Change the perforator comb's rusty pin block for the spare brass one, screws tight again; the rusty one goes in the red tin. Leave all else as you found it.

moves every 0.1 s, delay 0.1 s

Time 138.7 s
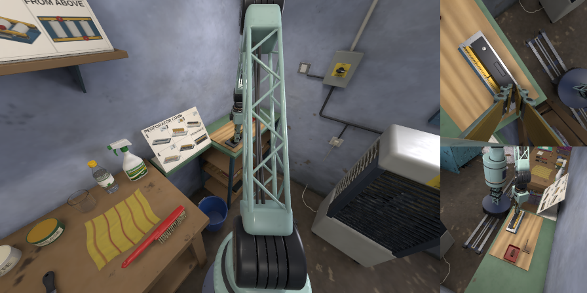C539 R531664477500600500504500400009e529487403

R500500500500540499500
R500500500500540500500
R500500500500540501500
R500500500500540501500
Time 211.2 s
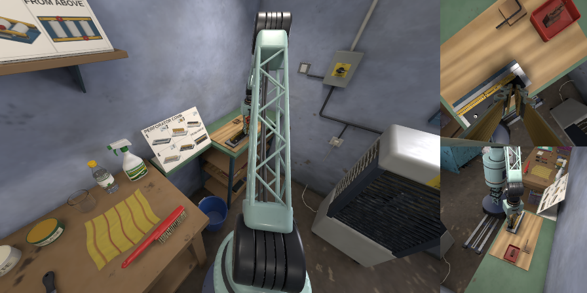C539 R554664503500600500600500510008e542502414

hold
hold
R500501500500496500500
R500501500500481500500
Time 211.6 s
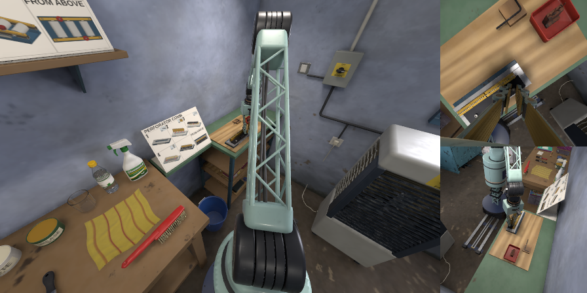C539 R554663503500600500600500510014e542502414

R499500500500466500500
R499500500500460500500
R500500499500460500500
R501500500500460500500
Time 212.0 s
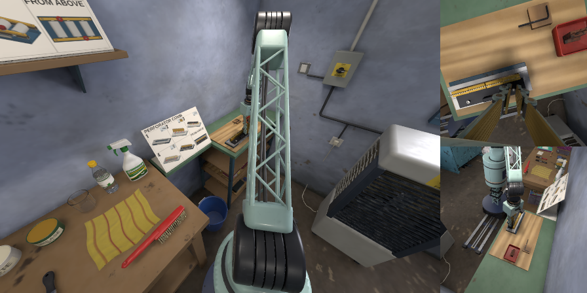C539 R554663503500600500586500550014e542502414

R500500500500460500500
R500500500500460500500
R500500500500460500500
R500500500500459500500
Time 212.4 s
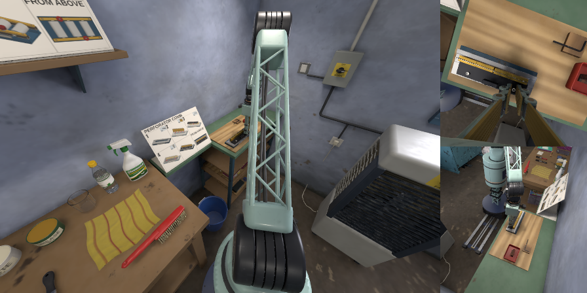C539 R554663503500600500541500591014e542502414

R500500500500460500500
R500500500500460500500
R500500500500460500500
R500500500500460500500
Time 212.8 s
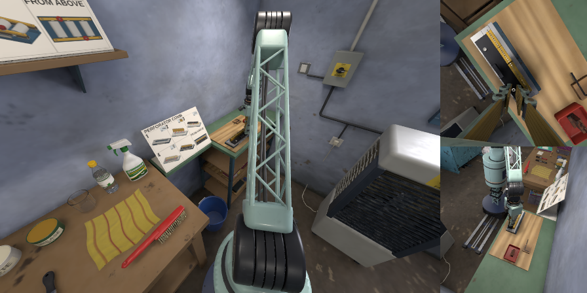C539 R554663503500600500481500598014e542502414

R500500500500460500500
R500500500500460500500
R500500500500460500500
R500500500500460500500
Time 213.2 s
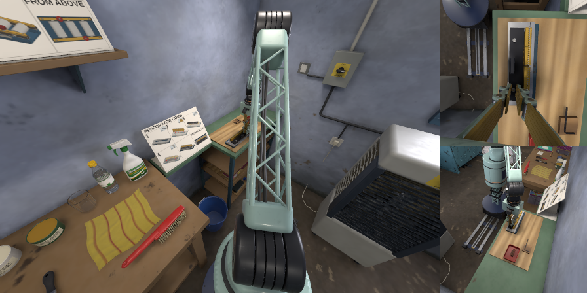C539 R554663503500600500427500569014e542502414

R500500500500460500500
R500500500500460500500
R500500500500460500500
R500500500500460500500
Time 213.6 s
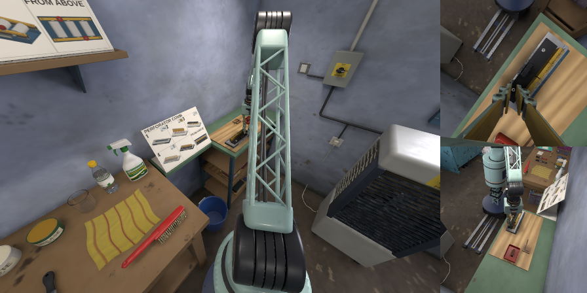C539 R554663503500600500401500514014e542502414

R500500500500460500500
R500500500500460500500
R500500500500460500500
R500500500500460500500
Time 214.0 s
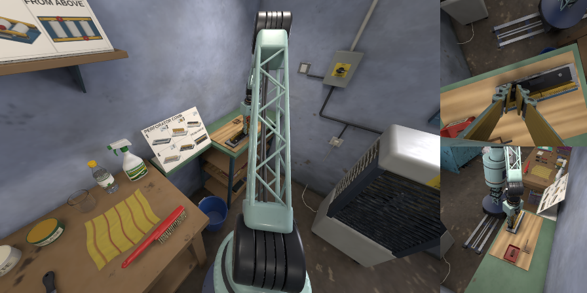C539 R554663503500600500411500454014e542502414

R500500500500460500500
R500500500500460500500
R500500500500459500500
R500500500500463500500
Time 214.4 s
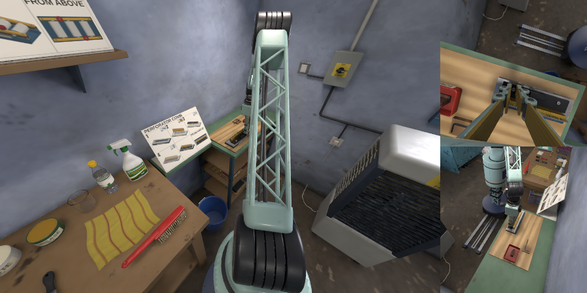C539 R554663503500600500454500411014e542502414

R500500500500479500500
hold
R500500500500500500500
hold
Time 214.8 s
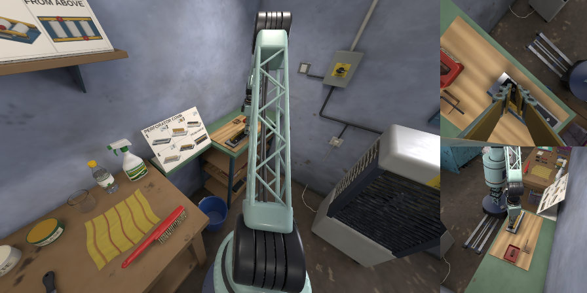C539 R554663503500600500488500401014e542502414

R500500500500500500486
hold
hold
hold
hold
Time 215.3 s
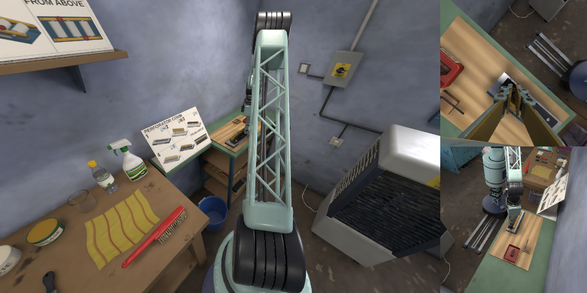C539 R554663503500600500488500401008e542502414

hold
R500500500500504500500
R500500500500519500500
R500500500500534500500
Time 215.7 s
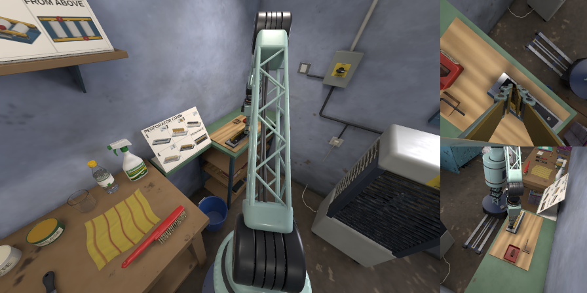C539 R554663503500600500482500402008e542502414

R500500500500540500500
R500500500500540500500
R500500500500540500500
R500500500500540500500
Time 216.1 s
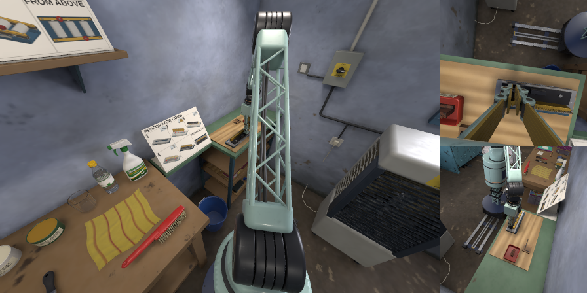C539 R554663503500600500429500430008e542502414

R500500500500540500500
R500500499500540500500
R500500499500540500500
R500500499500540500500
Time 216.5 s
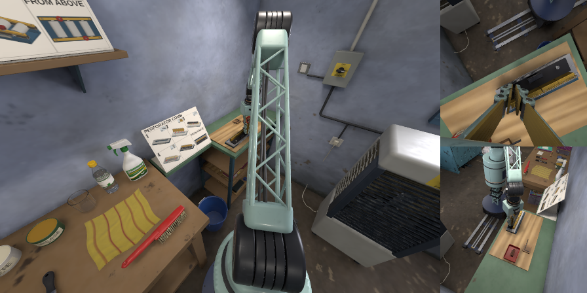C539 R554663503500600500401500484008e542502414

R500500500499540500500
R500500500499540500500
R500500499500540500500
R500500499501540500500
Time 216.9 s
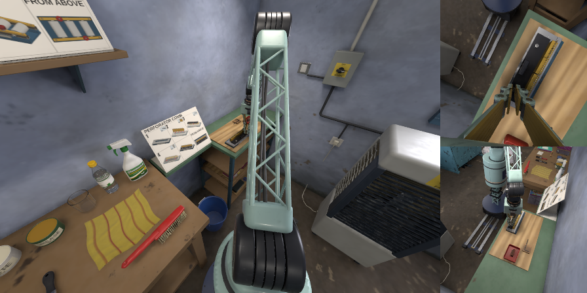C539 R554663503500600499410500544008e542502414

R500500499500540500500
R500500500499540500500
R499500500499540500500
R500500500500529500500
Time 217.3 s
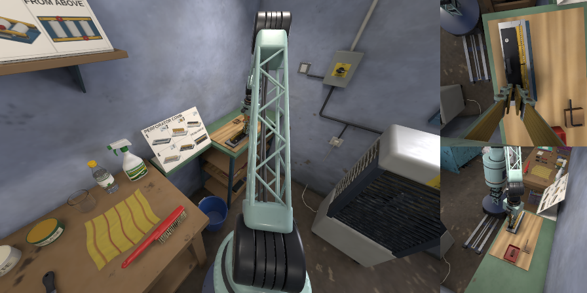C539 R554663503501600499451501587008e542502414

R500500500501512501500
hold
hold
hold
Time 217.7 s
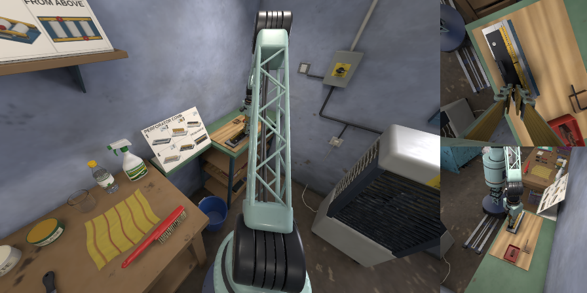C539 R554663503499600500468499595008e543502414

hold
hold
R500501500
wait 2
R500501500500515500500
R500501500500527500500
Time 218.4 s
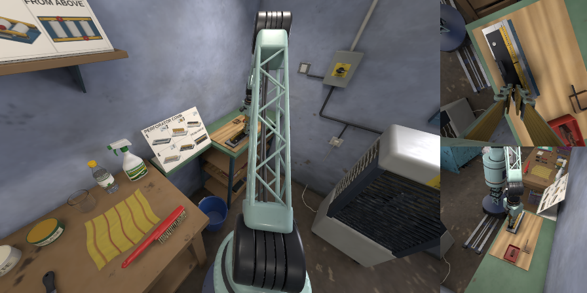C539 R554663503500600500470500595009e542502414

R500501500500520500500
hold
hold
hold
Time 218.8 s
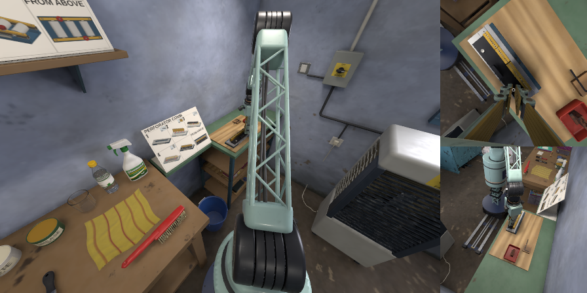C539 R554663503500600500494500600008e542502414

R500501500500514500500
R500501500500526500500
R500501500500519500500
R500501500500507500500
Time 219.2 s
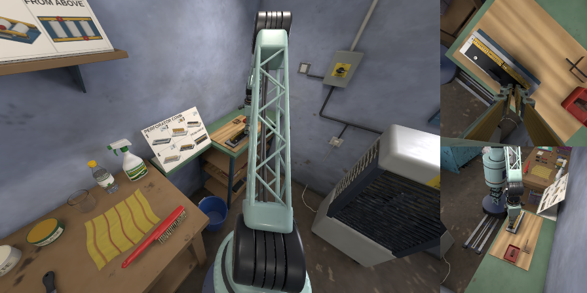C539 R554663503500600500517500598008e542502414

hold
hold
R500501500500511500500
R500501500500521500500
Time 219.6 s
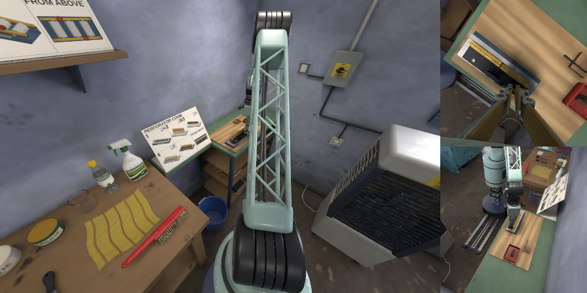C539 R554663503500600500522500597008e542502414

R500501500500515500500
hold
R500501500500501500500
hold
R500501500500501500510
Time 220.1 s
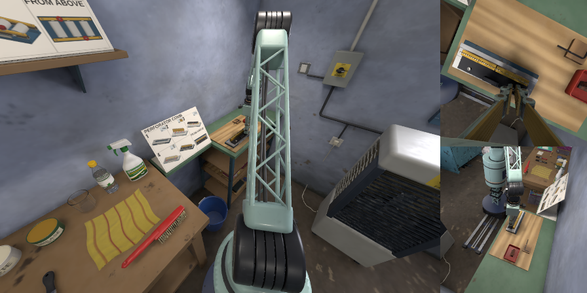C539 R554663503500600500539500592008e542502414

R500501500499501500506
hold
R500500500500500500500
R500497500
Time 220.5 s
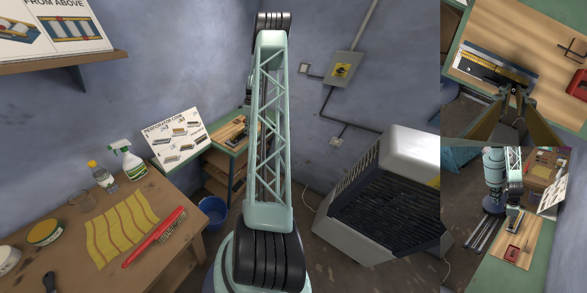C539 R554664503500600499540500592014e542502414

R500489500
R499480501501497499500
R496476504503481492500
R493479508505465484500
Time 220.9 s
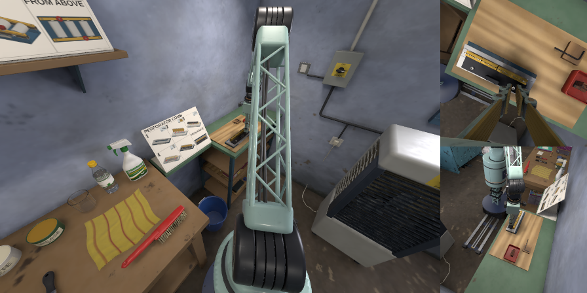C539 R554658503502600501535498594014e542499412

R491481511505457480500
R492481511505455480500
R493482511504455481500
R493484511503455481500
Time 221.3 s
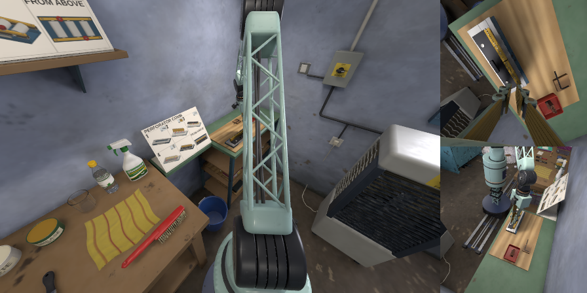C539 R550650508522596517470490595014e530491406

R493486511502454482500
R493487511501454482500
R495489511501454483500
R495491512501455484500
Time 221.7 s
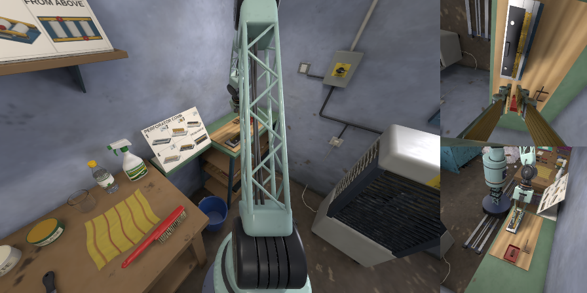C539 R548644513528588537415504553014e525484401

R496493512500458486500
R496495513500462489500
R497496513501468494500
R498497513502473497500
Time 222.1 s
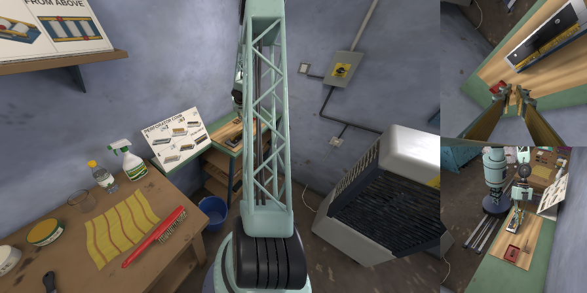C539 R546641518518584551403523495014e528481397

R497499514503476500500
R497502515504478501500
R498504517505475499500
R498507518505470496500
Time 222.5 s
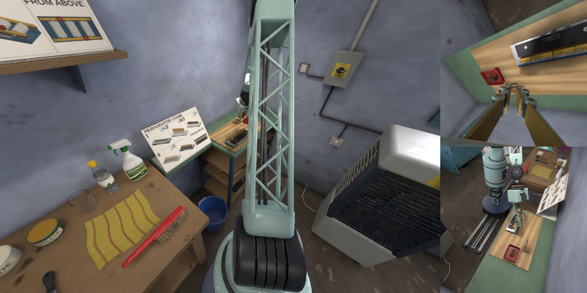C539 R544642523500581558411527463014e535482398

R498511519506463492500
R498513519507456488500
R497516519508451485500
R498518519508449483500
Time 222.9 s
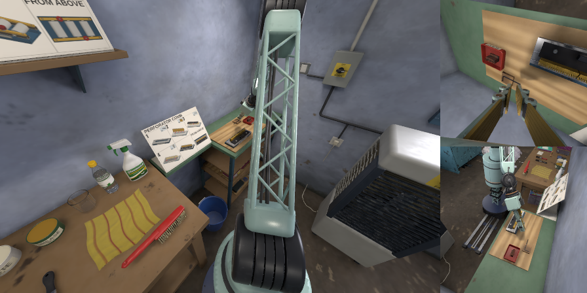C539 R542647531479579558452543424014e545490404

R497521519508449481500
R496522519508449481500
R495524519508449480500
R496524518507452481500
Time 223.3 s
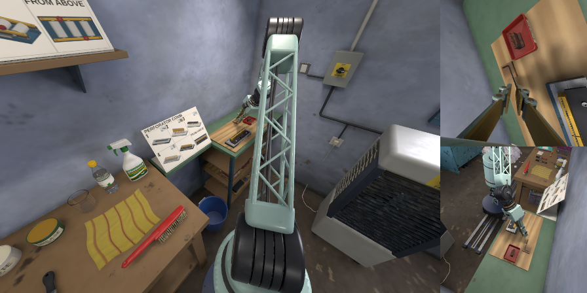C539 R540656539463583542532554422014e553505415

R497516512505470488500
R499506505502490496500
hold
hold
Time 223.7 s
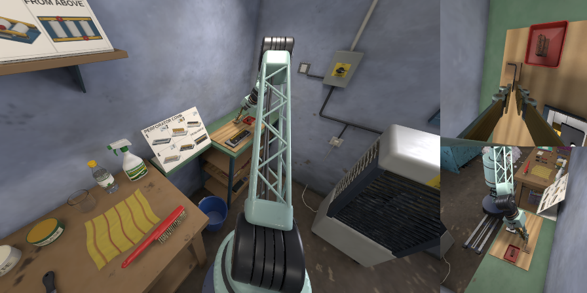C539 R540661543462587531566549444014e553519423

hold
R500499500501501500500
R499503501
R495510504500501500500
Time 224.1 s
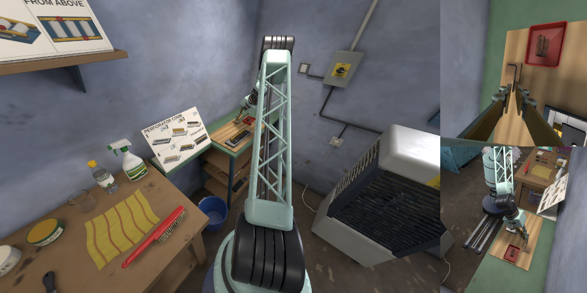C539 R540661543462587533566550443014e553518422

R492516506500501500500
R492516505
R495513504
R496510505
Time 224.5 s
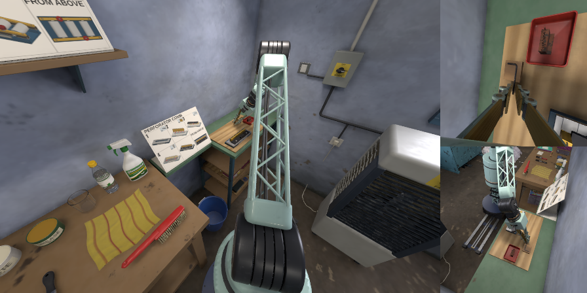C539 R537667545462587532565550443014e552522425

R497508504
R498504501
hold
R500500500
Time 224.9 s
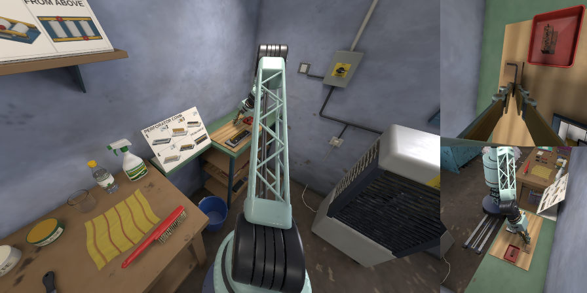C539 R535670546462587533565550443014e551525426

hold
R500501500500500500486
hold
R500500500
hold
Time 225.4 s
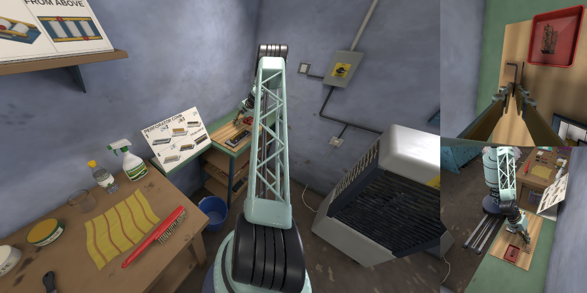C539 R535670546462587533565550443013e551525426

hold
hold
R500495500
R500485500
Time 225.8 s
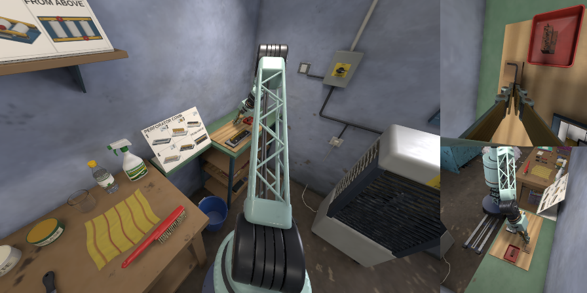C539 R535670546462587533565550443004e551525426

R504473496497508504500
R511464490491522513500
R517461485487533521500
R519463483485536525500
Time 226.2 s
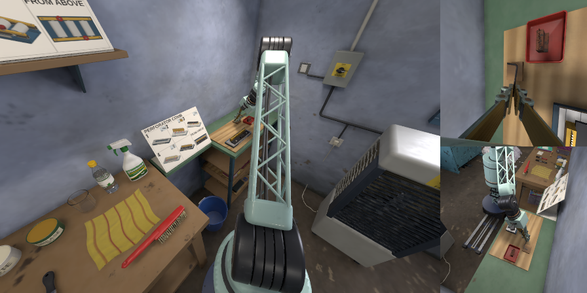C539 R538660544461585535551551431004e553517422

R518468483483536526500
R518471483482535526500
R518476483482534526500
R518481483481533527500
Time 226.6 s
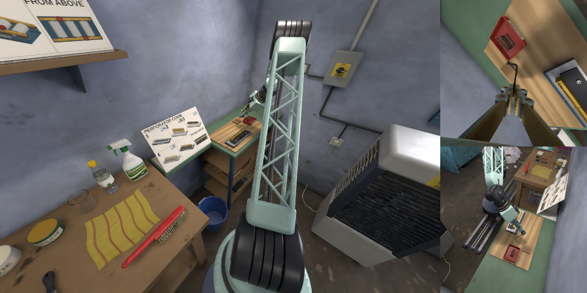C539 R546645537452578540486539409004e561506413

R518487484481533528500
R518492484480532528500
R517496483480531529500
R517500483479531529500
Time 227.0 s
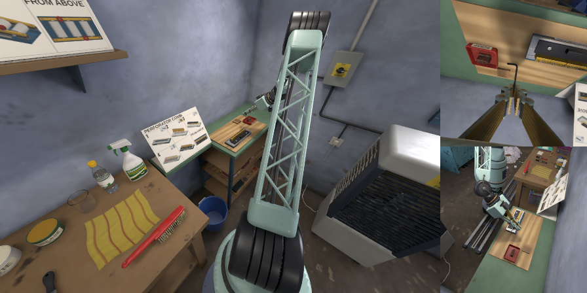C539 R553639529445569546434497425004e570502407

R517505483479530529500
R517509484478529529500
R517514484478528530500
R516518484478527530500
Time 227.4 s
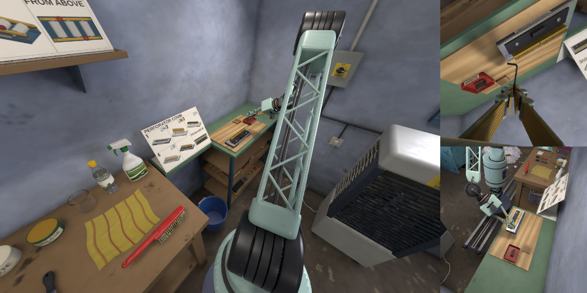C539 R561640522440560554421446471004e579503404

R516522484478527530500
R516524483478527530500
R513525486482522524500
R507521494491511513500
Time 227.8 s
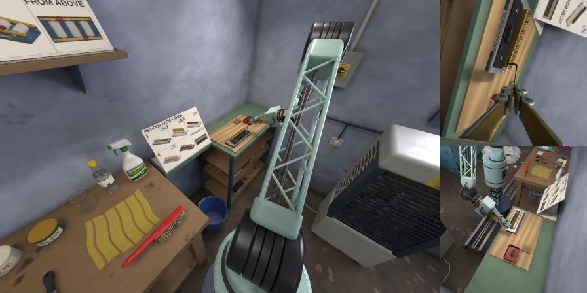C539 R568649515439551561453415524004e589509404

R501515499
R500507500499499499500
hold
hold
